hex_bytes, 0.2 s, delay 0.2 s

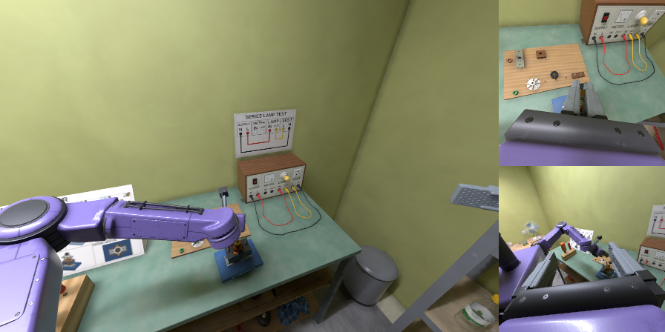R 264 147 129, -91 7 41, 41 -1 91, 94. L -55 462 430, 4 67 74, 100 0 -6, 13. Base. Camera 1511, 0 50 87, 100 0 0

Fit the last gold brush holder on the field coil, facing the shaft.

8008008008008008000006D284483D94E7E66CCFFF800800800
